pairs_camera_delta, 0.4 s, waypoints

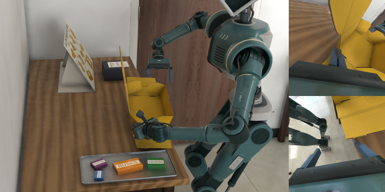R 83 -81 2198, 5 98 -22, -99 2 -13, 110. L -38 128 1783, -47 -8 88, 82 -41 40, 2. Base. Camera 976, 4 -89 -46

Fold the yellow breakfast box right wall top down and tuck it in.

R: position x=-6 y=+15 z=-68 rotation rx=-2.7 ry=+3.4 rz=+5.1 | L: position x=-1 y=+0 z=+3 rotation rx=-2.1 ry=-0.1 rz=+0.0 grip=-2 | base forward=+0 left=+0 turn_left=+0.0
